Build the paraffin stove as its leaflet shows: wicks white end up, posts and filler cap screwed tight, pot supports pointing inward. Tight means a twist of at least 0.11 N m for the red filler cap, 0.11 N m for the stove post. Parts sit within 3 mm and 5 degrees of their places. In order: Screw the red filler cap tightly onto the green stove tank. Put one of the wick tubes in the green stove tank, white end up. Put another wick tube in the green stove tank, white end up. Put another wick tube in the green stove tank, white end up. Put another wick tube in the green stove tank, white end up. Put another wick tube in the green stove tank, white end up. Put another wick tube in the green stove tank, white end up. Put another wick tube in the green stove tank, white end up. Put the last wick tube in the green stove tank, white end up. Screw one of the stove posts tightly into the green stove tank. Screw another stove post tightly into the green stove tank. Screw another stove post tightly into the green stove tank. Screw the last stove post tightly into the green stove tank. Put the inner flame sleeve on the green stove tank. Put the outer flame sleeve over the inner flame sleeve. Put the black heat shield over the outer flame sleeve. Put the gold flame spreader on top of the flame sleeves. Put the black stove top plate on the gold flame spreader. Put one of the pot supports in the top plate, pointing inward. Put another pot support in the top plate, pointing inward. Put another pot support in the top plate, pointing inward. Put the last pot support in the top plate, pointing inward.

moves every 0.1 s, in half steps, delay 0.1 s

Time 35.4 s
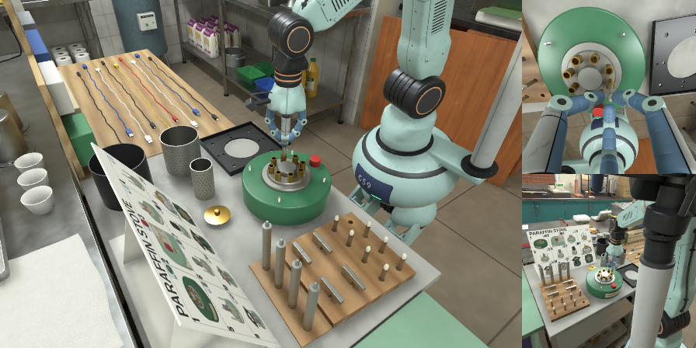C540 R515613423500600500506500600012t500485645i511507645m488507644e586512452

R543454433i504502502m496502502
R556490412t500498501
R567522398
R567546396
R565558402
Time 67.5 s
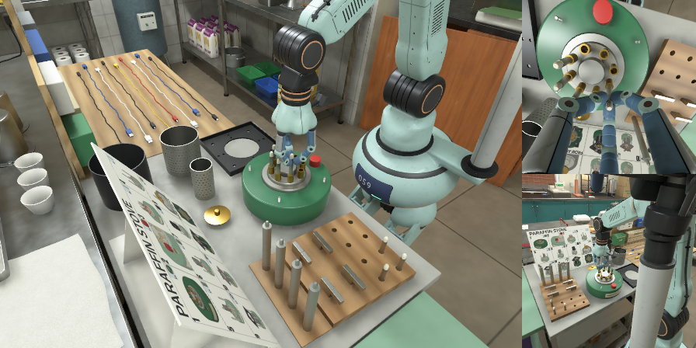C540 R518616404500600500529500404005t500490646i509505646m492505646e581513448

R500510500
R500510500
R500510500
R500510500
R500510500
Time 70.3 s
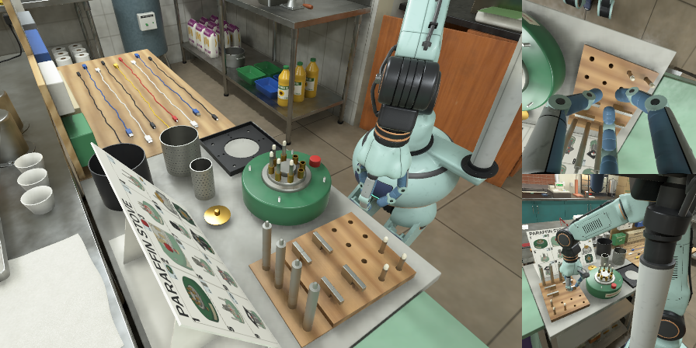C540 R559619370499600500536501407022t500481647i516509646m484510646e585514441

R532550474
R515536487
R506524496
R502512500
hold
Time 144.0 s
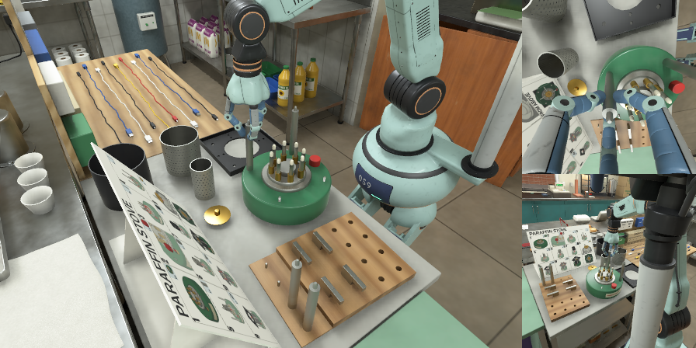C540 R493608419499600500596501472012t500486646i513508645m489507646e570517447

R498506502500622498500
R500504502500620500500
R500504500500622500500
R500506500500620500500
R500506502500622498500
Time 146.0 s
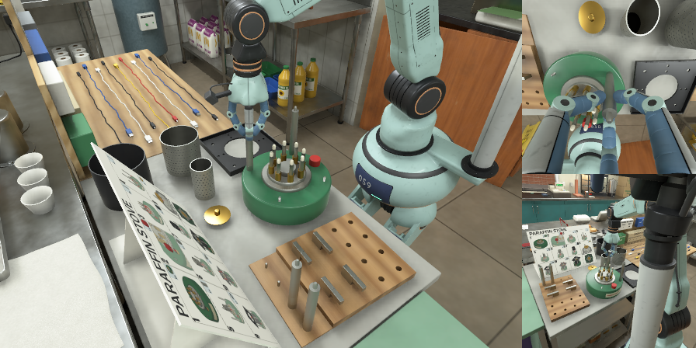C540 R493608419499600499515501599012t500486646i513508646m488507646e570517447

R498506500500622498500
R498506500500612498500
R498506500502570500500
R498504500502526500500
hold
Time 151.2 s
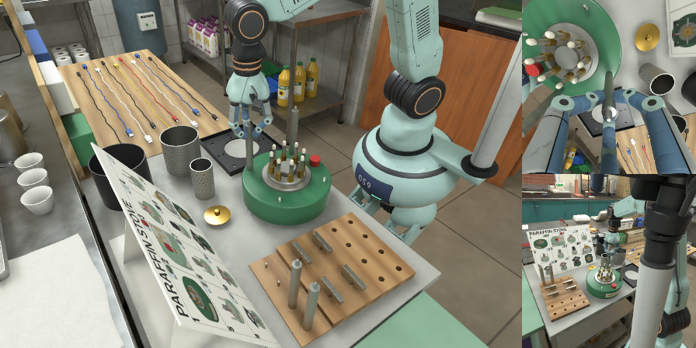C540 R493607419500600500412500547013t500485646i513507646m488507646e570517447

R500500500500622500500
R500502498500622500500
R498502500500618500500
R498502500500618500500
R498502500500620500500
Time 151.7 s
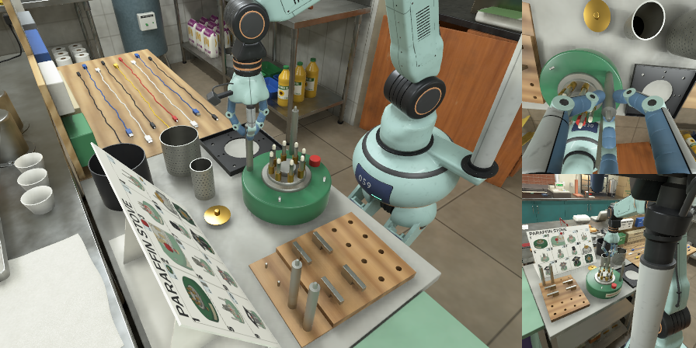C540 R493607419500600500504500600013t500485646i513507646m488507646e571517447

R498502500500620500500
R498502500500620498500
R498502500500612498500
R498502500502570500500
hold
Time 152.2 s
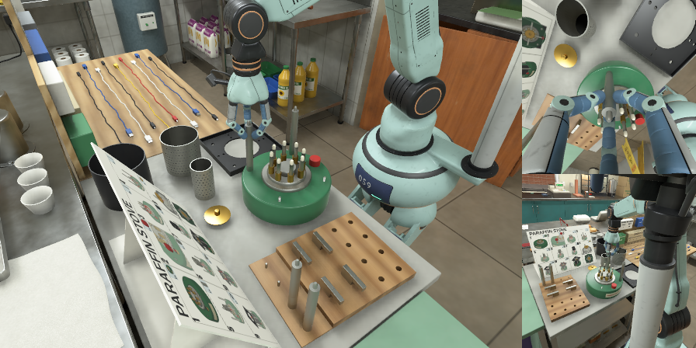C540 R493607419500600499584500555013t500486646i513507646m488507646e570517447

R500502500500504500500
hold
Rt500507497i490495496m509494495
R498500500t500502499i497498499m503498499
R498500500500490500500t500499500i501501500m499501500
R500500500500448500500t500497500i502502500m497502500
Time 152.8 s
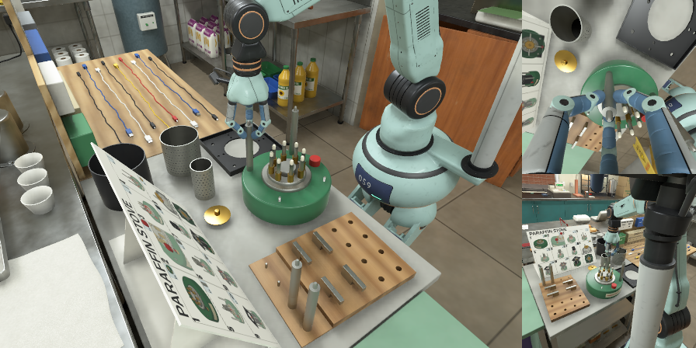C540 R493607419500600500586500551014t500485646i513508646m487508647e570517447

R500500500500406500500t500497500i503501500
R500500500500384500500
R500500500500378500500i501500500m498501500
R500500500498380500500t500499500i501501500
R500500500498380500500t500498500
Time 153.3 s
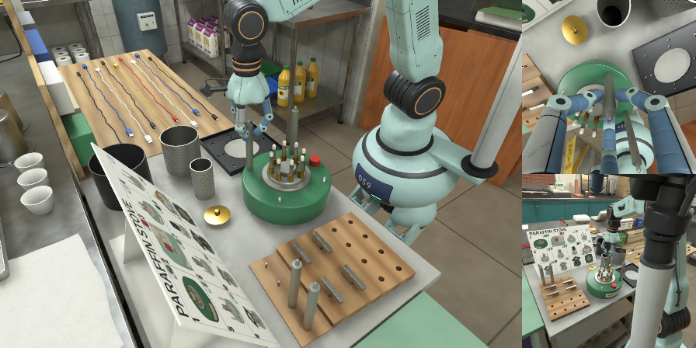C540 R493607419500600500522500597020t500482646i516509646m485509646e570517447

R500500500500382500500
R500500500500380500500m499500500
R500500500500380500500
R500500502498378500500
R500500500498382500500
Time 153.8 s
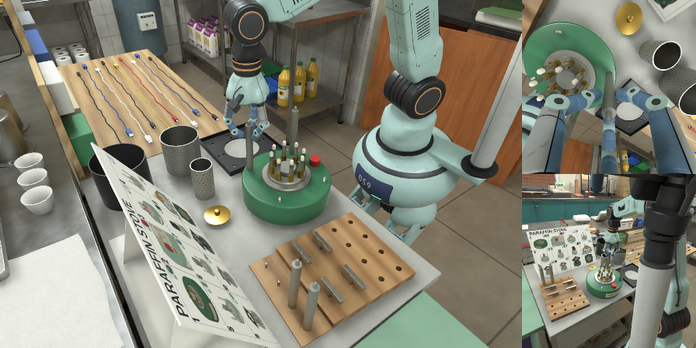C540 R493607419500600500422500562023t500480646i517510646m483510646e570517447

R500500500500380500500
R500500500500378500500
R500500500500380500500
R500500500500382500500
R500500500500382500500
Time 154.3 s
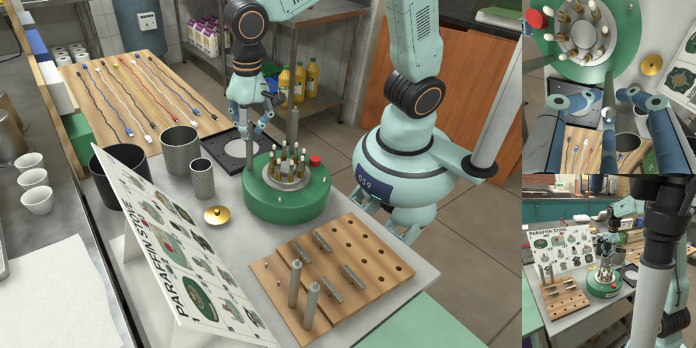C540 R493607419500600500410500456024t500480646i517510646m483510646e570517447

R500500500500380500500
R500500500500380500500
R500500500500382500500
R500500500500382500500
R500500500500380500500
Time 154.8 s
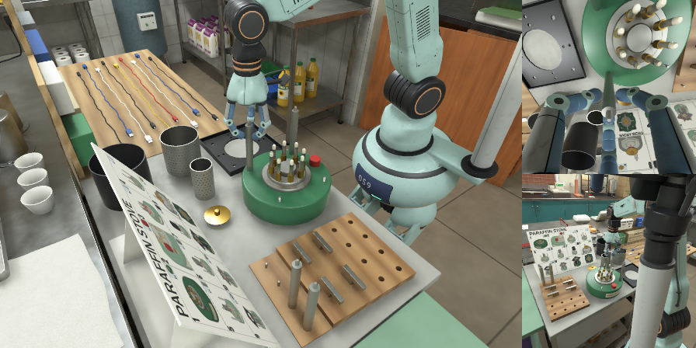C540 R493607419500600500500500400024t500480646i517510646m483510646e570517447

R500500500500386500500t500504500i496498500m504498500
R500500500500430500500
R500500500500474500500t500504500i496498500m504498500
Rt500504500i496497500m504498500
Rt500499500i500499500m504498500
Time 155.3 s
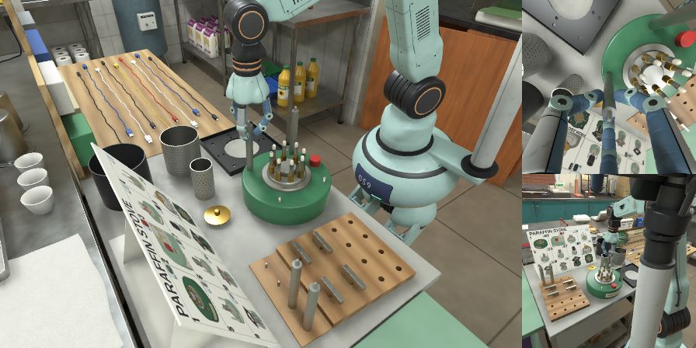C540 R493607419500600500569500428016t500484646i514508647m486508647e570517447

Rt500502499i496497498m505497498
Rt500507496i490494494m509495494
hold
R500500500500508500500
R500500500500550500500
R498500500500594500500
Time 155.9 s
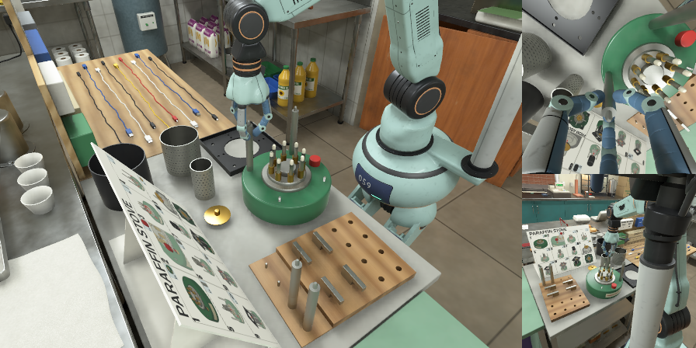C540 R493607419500600500567500426014t500485646i513507646m487507646e570517447

R500500500500614500500i490495495m509494495
R500500500500620500500t500508497i488494494m510493495
R500500500500622500500t500509496i487494493m511492493
R500500500500620500500
R500500500500622500500
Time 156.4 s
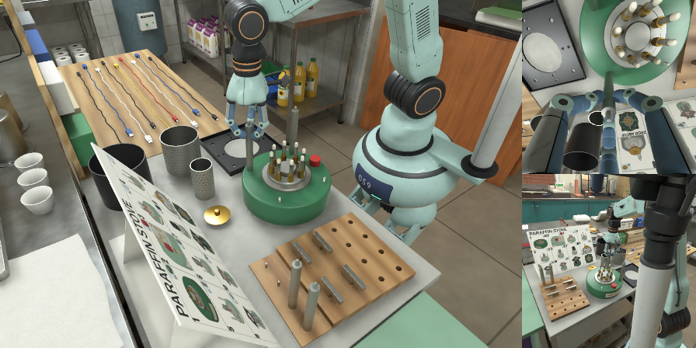C540 R493608419500600500474500404013t500485646i513507646m488507646e570517447

R500500500500620500500
R500500500500620500500
R500500500500620500500
R500500500500620500500
R500500500500618500500
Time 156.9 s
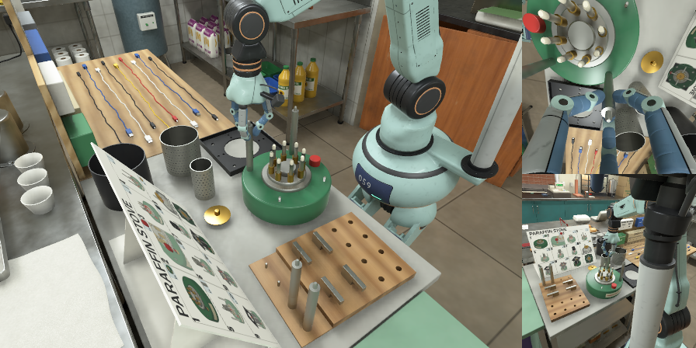C540 R493608419500600500401499483013t500485646i512507646m488507646e570517447

R500500500500620500500
R500500500500620500500
R500500500500620500500
R500500500500622500500
R500500500500620500500
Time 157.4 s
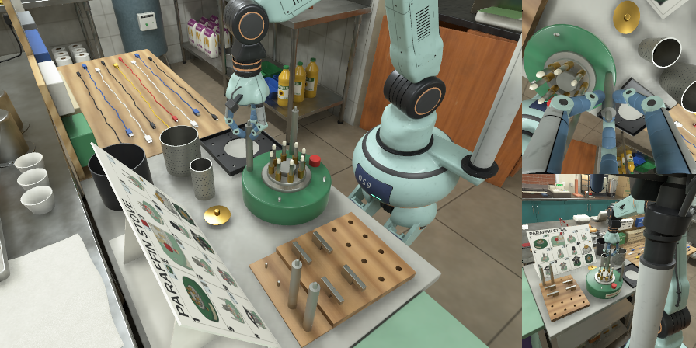C540 R493608419500600500450500587013t500485646i512507646m488507646e570517447

R500500500500620500500
R500500498500618500500
R500500498500620500500
R500500500500622500500
R500500500500612500500
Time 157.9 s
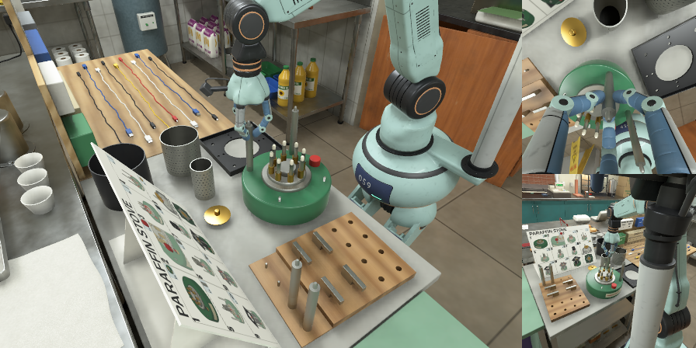C540 R493608419500600499557501582013t500485646i512507646m488507646e570517447

R498500500502570500500
R498500500502526500500
hold
hold
Rt500506497i490495495m509494495
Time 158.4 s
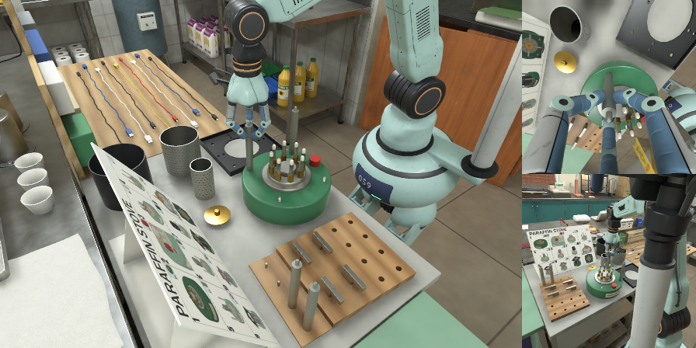C540 R493608419499600500586500551013t500486645i512507646m487507646e570517447

R500498500500492500500t500502499i497498498m503498498
R500498500498450500500t500499500i501500500m499500500
R500500500498406500500t500497500i503501500m498502500
R500500500500384500500m498502500
R500500500500380500500
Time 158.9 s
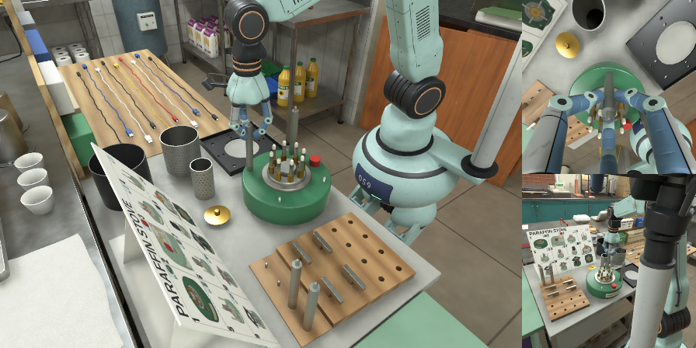C540 R493608419500600499554501584018t500483646i514509646m485508646e570517447

R500500500500378500500i502501500
R500500500500380500500t500499500m499501500
R500500500500380500500m499501500
R500500500500382500500t500498501
R500500500500380500500m499500500
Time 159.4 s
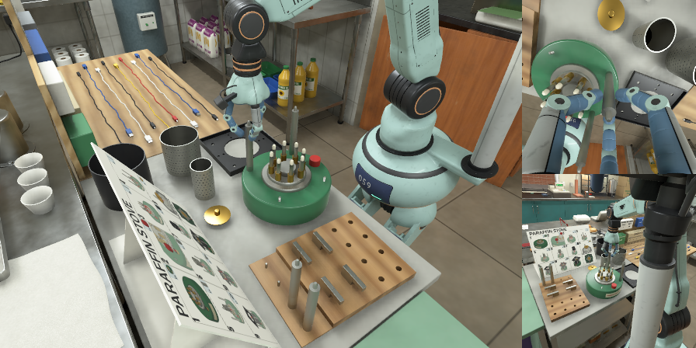C540 R493608419500600500437500578022t500481646i516509646m484510646e570517447

R500500500500382500500
R500500500500378500500i501500500
R500500500500378500500
R500500500500380500500
R500500500500380500500
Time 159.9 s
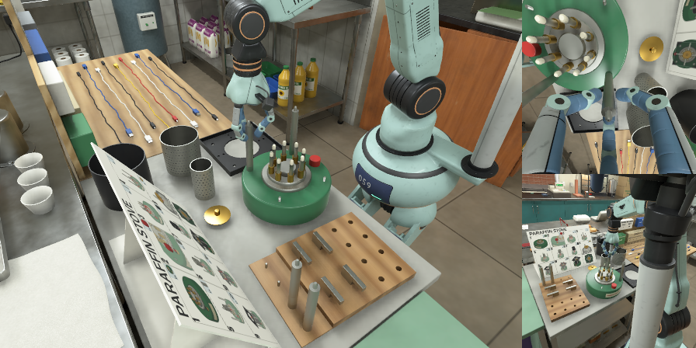C540 R493607419499600500401499489023t500480647i517509646m483510646e571517447

R500500500500380498500
R500500500500380498500
R500500500500380500500
R500500500500378500500
R500500500500378500500
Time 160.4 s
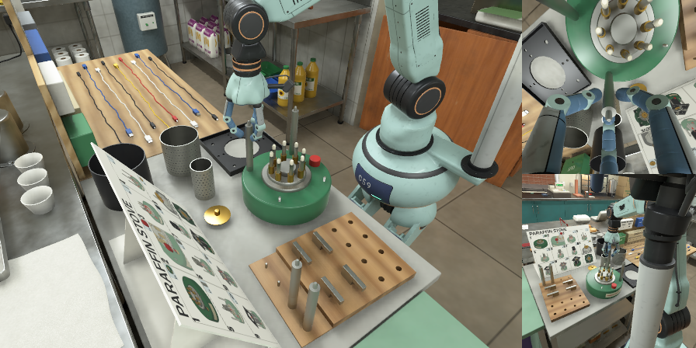C540 R493607419500600500467500405024t500480647i517509646m483510646e570517447

R498500500498382500500
R500500500498380500500
R500500500500390500500t500505500i496498500m504498500
R500500498500432502500
R500500500500474500500t500505500
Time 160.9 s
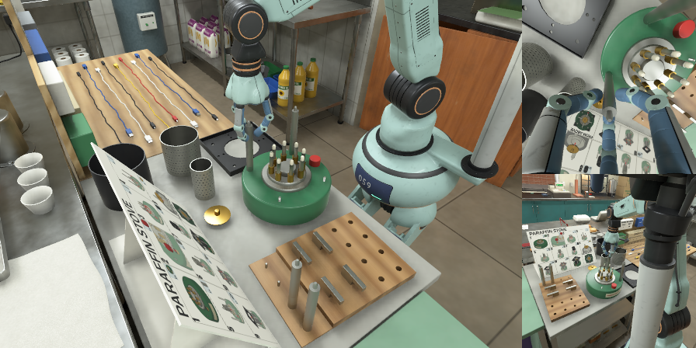C540 R493608419500600500565500424020t500483647i516509646m484509646e570517447

Ri496498500m504498500
R500500500t500500499i500501500m504498500
Rt500504498i496497498m504497498
Rt500509496i491494495m509495495
Ri490494495
R500500500500508502500
R500500500500550500500m508495495
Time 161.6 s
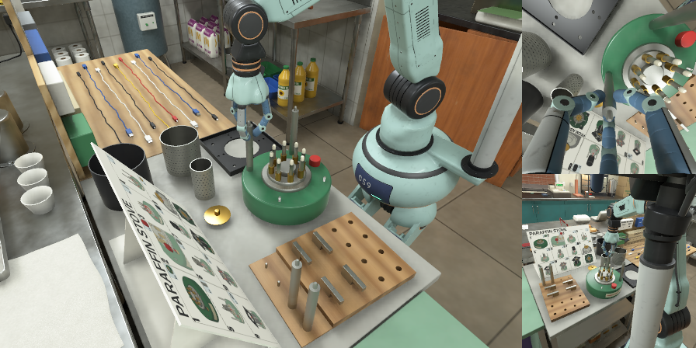C540 R493608419500600500569500428013t500486646i513508646m488507646e570517447

R500500500500594500500
R500500500500616500500i490495494m509494494
R502500500500622500500t500509496i488494494m510493494
R500500500500622500500t500510495i487493493m511492493
R500500500500618498500
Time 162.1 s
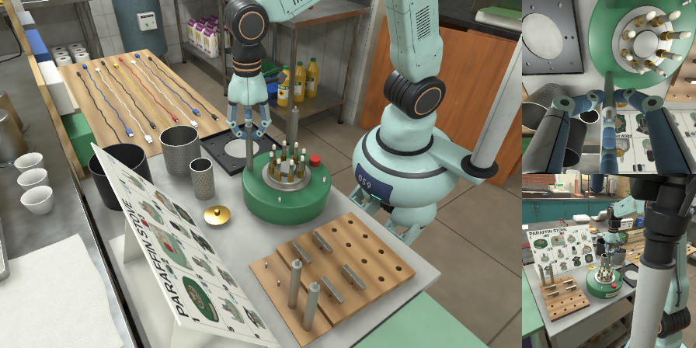C540 R493608419499600500495500400013t500486646i513507646m488507646e570517447

R500500500500620498500
R500500498500620500500
R500500498500622500500
R500500500500618500500
R500500500500622500500
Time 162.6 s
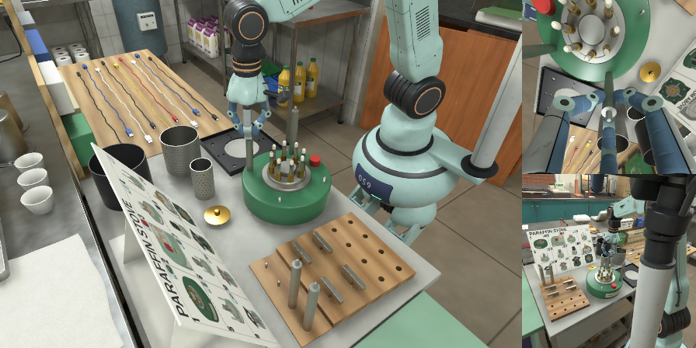C540 R493608419500600500408500461013t500486646i513507646m488507646e570517447

R500500498500618500500
R500500498500620500500
R500500498500620500500
R500500498500620500500
R498500500500620500500
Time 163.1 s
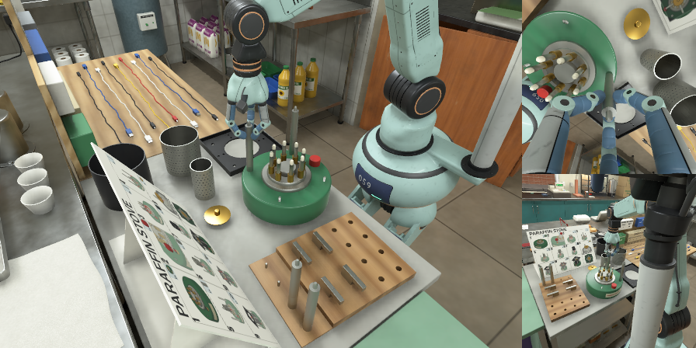C540 R493608419500600500433500574013t500486646i513507646m488507646e570517447

R498500500500620500500
R500500500502622500500
R500502500502620500500
R498502500500620500500
R498500500500620500500
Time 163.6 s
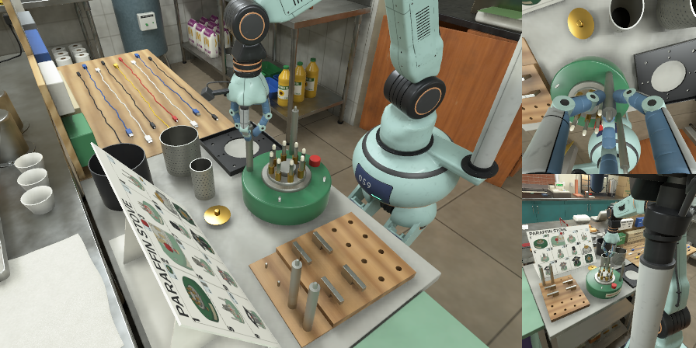C540 R493608419500600500538500593013t500486646i513507646m488507646e570517447

R500502500500612500500
R500502500500572500500
hold
hold
hold
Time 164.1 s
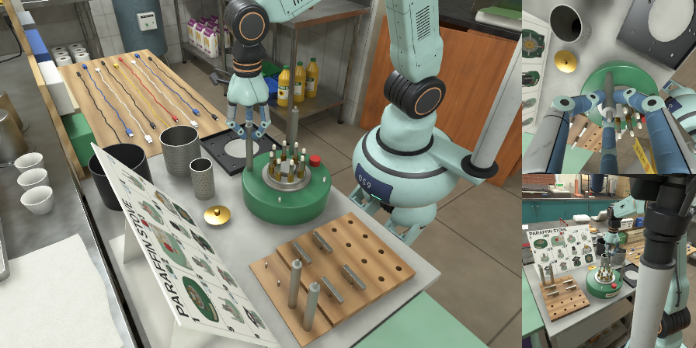C540 R493608419500600500586501551013t500486646i513507646m488507646e570517447

R498500500t500505498i494496497m506496497
R498498500500492500500t500501500i499500500m501500500
R500498500500452500500t500498500i502501500m498501500
R500500500500408500500t500496500i503501500m497502500
R500500500500386500500
R500500500500382500500
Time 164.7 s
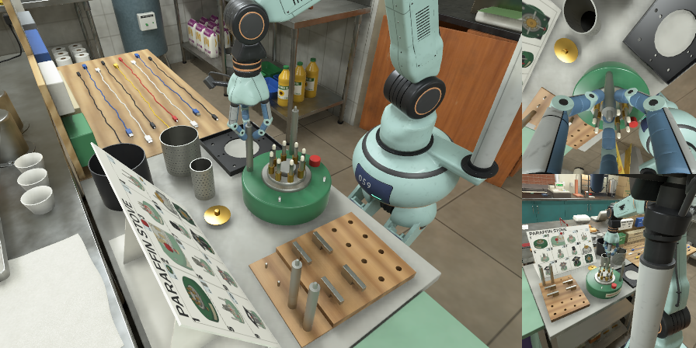C540 R493608419500600500563500577018t500483646i515509646m485508646e570517447

R500500500500384500500t500499500
R500500500500386500500t500499500i501501500m499500500
R500500500498384500500t500499500
R500500500498384500500m499501500
R500500500500384500500
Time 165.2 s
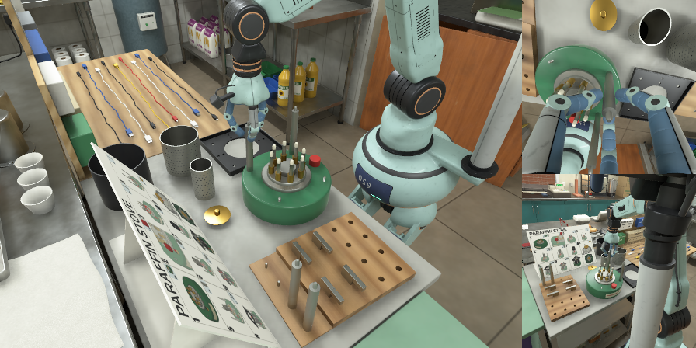C540 R493608419500600500460500592022t500481646i517510646m484509646e570517447

R500500500500382500500
R500500500500384500500
R500500500500382500500
R500500500500382500500
R500500500500384500500
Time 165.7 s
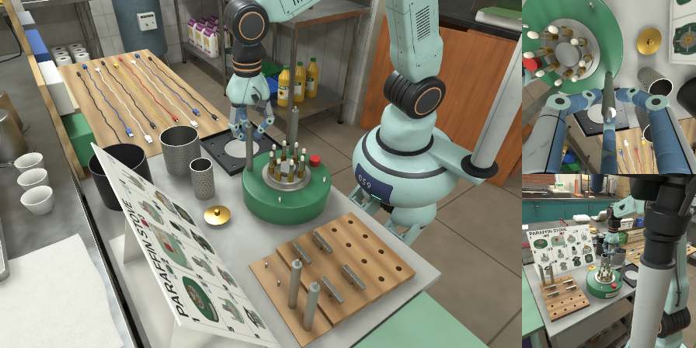C540 R493608419500600500400500507023t500481646i517510646m483510646e570517447

R500500500500384500500
R500500500500384500500
R500500500500384500500
R500500500500382500500
R500500500500382500500
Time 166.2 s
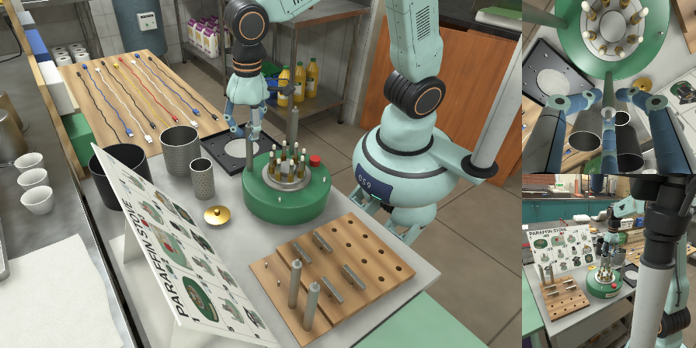C540 R493608419500600500448500415023t500481646i517510646m483510646e570517447

R500500500500384500500
R500500500500384500500
R500500500500384500500
R500500500500384500500
R500500500500384500500
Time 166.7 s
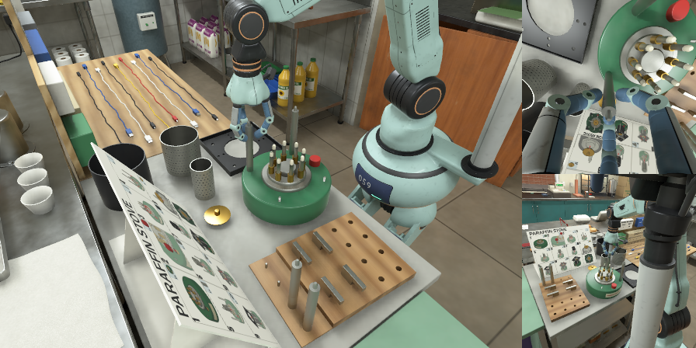C540 R493608419500600500553500415023t500481646i517510646m483510646e570517447

R500500500500384500500
R500500500500390500500t500505500i496498500m504497500
R500500500500430500500
Rt500505500i496498500
Rt500499500i496497500m504498500
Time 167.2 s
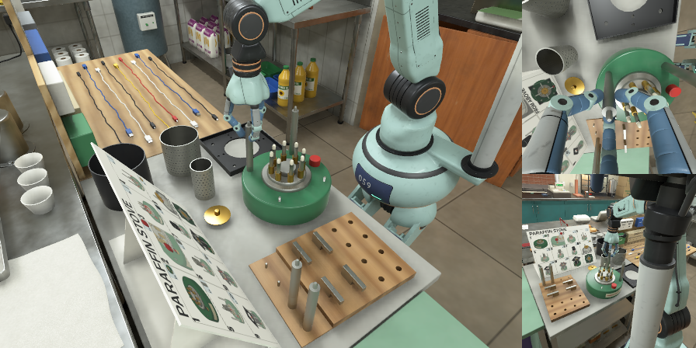C540 R493608419500600500600500493017t500484647i515509646m485508647e570517447

Rt500501499i499499499m501499499
Rt500511495i487492493m513493493
Rt500521489i476486483m524486483
Rt500526484i470482476m530483476
R500500500500506500500
R500500500500548500500
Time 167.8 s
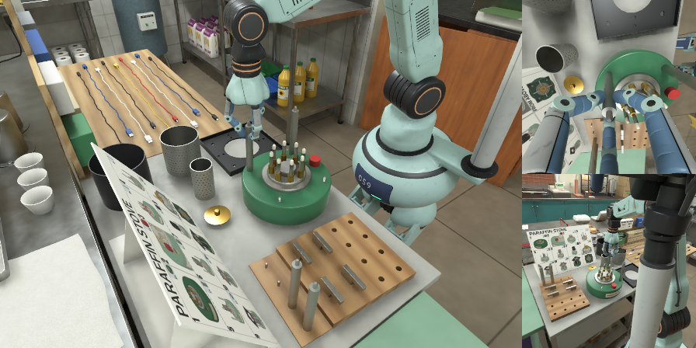C540 R493608419500600500600500493011t500486646i512507646m489507646e570517447

R500498500500592500500t500524485
R500498500500612500500m528482477
R500500500500616500500
R500500500500618500500
R500500500500616500500
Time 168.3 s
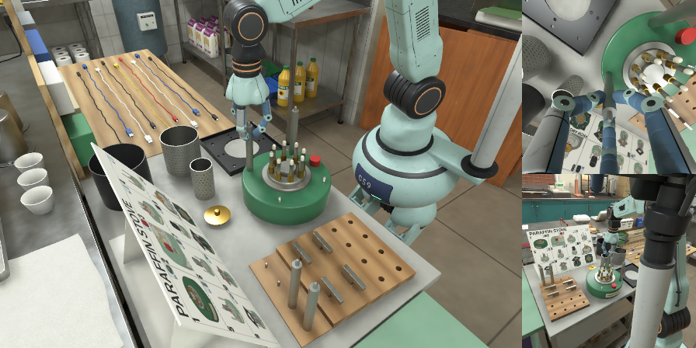C540 R493608419500600500558500418011t500487646i512507646m489507646e570517447

R500500500500616500500
R500500500500618500500
R500500500500616500500
R500500500500618500500
R500500500500618498500
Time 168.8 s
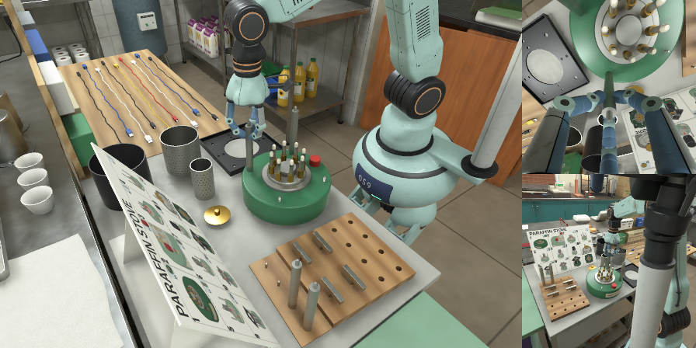C540 R493608419499600500455499411011t500487646i512507646m489507646e570517447

R500500500500616498500
R500500500502616500500
R500500498502618500500
R500500498500618500500
R500500500500616500500
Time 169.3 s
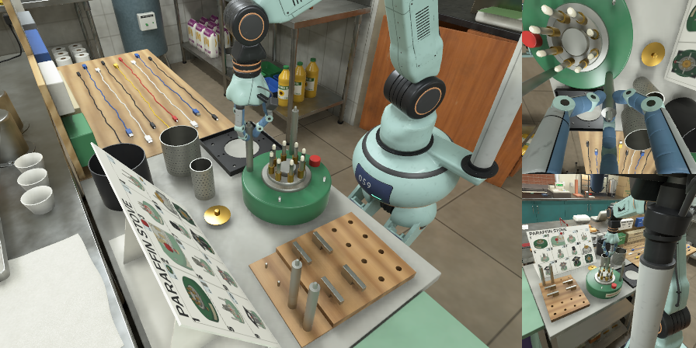C540 R493608419500600500400500499011t500487646i512507646m488507646e570517447

R500500500500618500500
R500500500500608500500
R500500500500568500500
hold
hold
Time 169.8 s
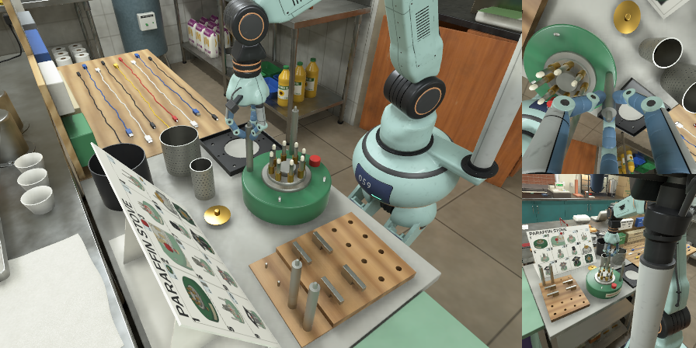C540 R493608419500600500434500575011t500487646i512507646m488507646e570517447

hold
R498500500500518500500
R498500500500536500500
R500500500500544500500
R500500500500544500500
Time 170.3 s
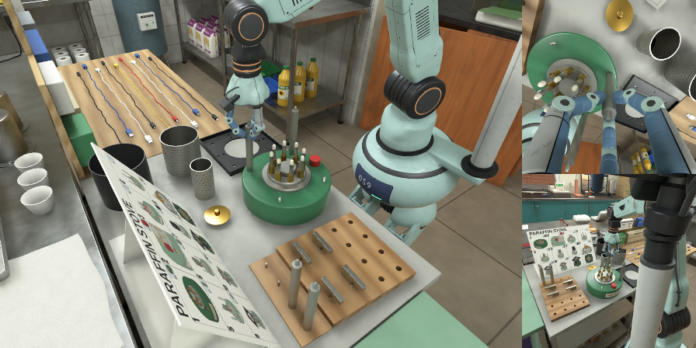C540 R493608419500600500448500585011t500486646i512507646m488507646e570517447

R500500500500544500500
R500500500500542500500
R498500500500542500500
R498500500500542500500
R498500500500544500500i471483476m527481477
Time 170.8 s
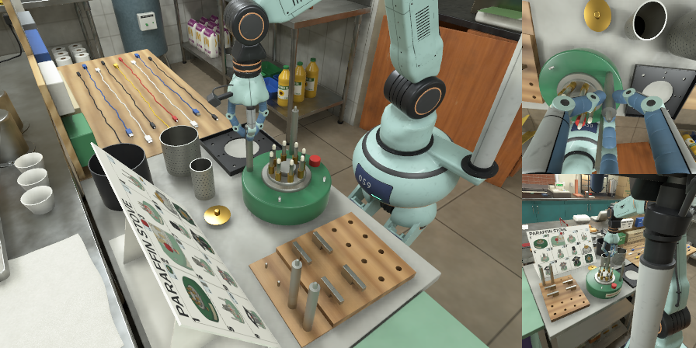C540 R493608419500600500490500599011t500487646i512506646m489507646e570517447

R498500500500544500500
R498500500500544500500
R498500500502542500500
R498500500502532500500i468486476m525479478
R498500500500520500500
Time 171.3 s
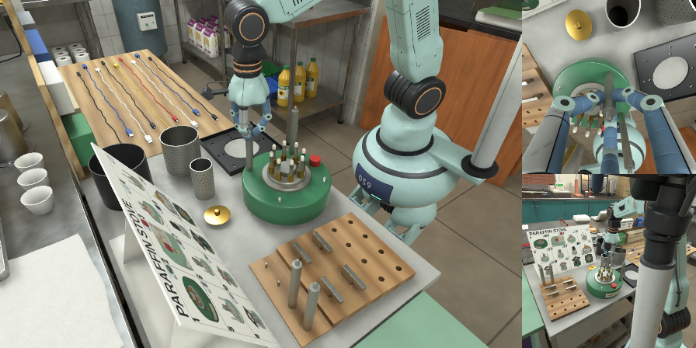C540 R493608419500600500525500597011t500487646i514504646m491509645e570517447

R498500500500514500500
R498500500500514500500i467489476m523476478
R498500500500514500500
R498500500500516500500
R500500500500500500500t501524485i466490475
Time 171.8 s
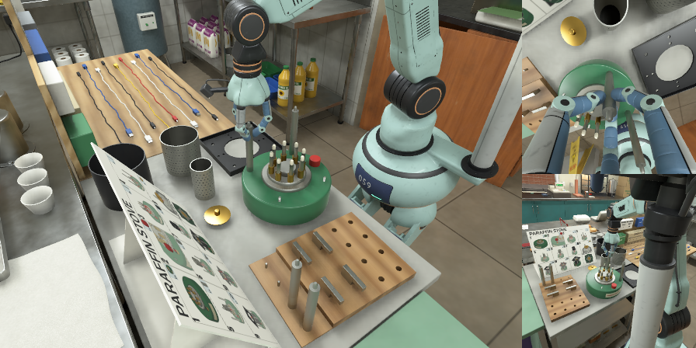C540 R493608419500600500540500592011t500487646i514504646m491509645e570517447

Rt501524485m522475477
hold
Rt501524485i466491475m522474477
hold
Rt501523486i467490476m522476478
Rt500511494i483494491m512489492
R500498500t500499500i500500501m500500501
Rt500498500i502501500m498501500
R498496500t500496500i503502500m496502500
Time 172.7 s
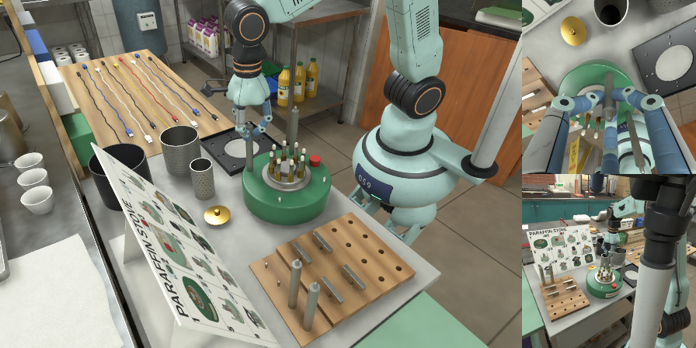C540 R493608419500600500537500593013t500485646i515504646m490510646e570517447

R500492500m497501499
R500484500
R500464498500496500500t500499500i501502500m497500500
R500440496500492500500t500498500i501503500m496500501
R503416480500476500500i500504500
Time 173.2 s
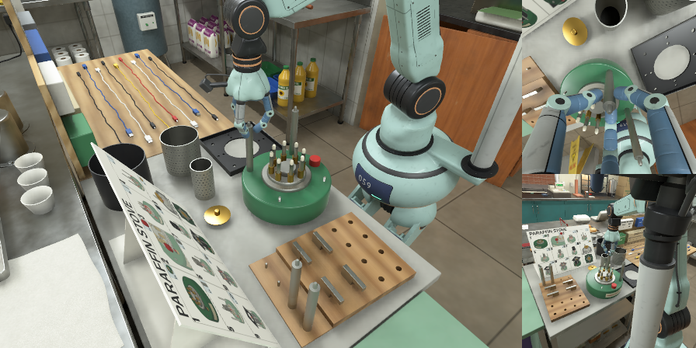C540 R493602419500600500535500594021t500481646i518507646m486511646e572516448

R509398461500456500500t500498501i501503501m497500501
R519410433500442500500t500497500i502503500m497501500
R526434406500432498500t500497500i502502500
R530470386500426498500t500498500m498500500
R530502378500422498500
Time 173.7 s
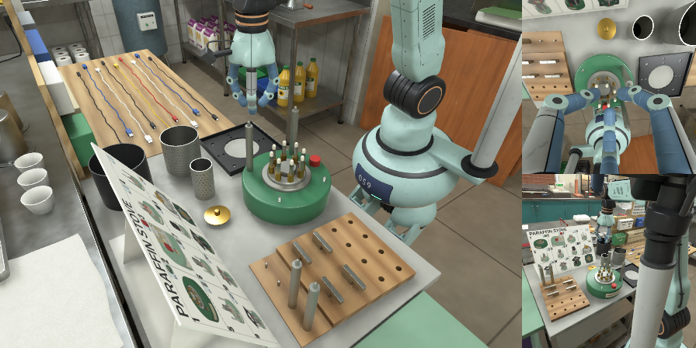C540 R497581405500600500494500600028t500478646i519511646m482512646e574516446

R533522376498418498500
R535536376498416500500
R532542380498418500500
R532546380498418498500
R532548382498422498500
